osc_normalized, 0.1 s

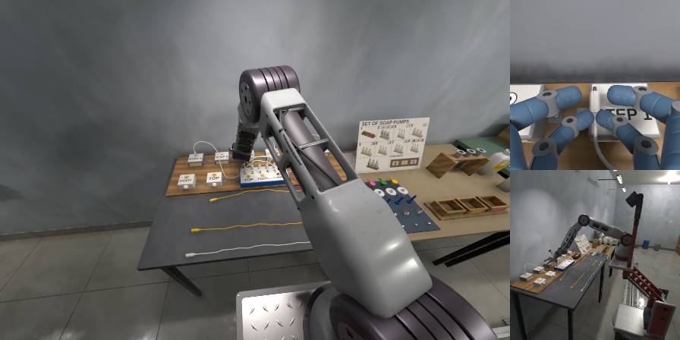R 1003 182 79, 79 1 -62, 2 -100 0, 22, tips 18 -19 131, 18 19 130, -18 8 146, -18 -9 146. Base. Head -6 45. Camera 231 182 692, 71 -7 -70, -10 -100 0

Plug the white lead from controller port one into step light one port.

[0.001, 0.001, 0.039, 0.000, 0.000, 0.000, 0.64, 0.000, 0.000, 0.000, 0.000, 0.000, 0.000, 0.000, 0.000, 0.000, 0.000, 0.000, 0.000, 0.000, 0.000, 0.000, 0.000, 0.000]
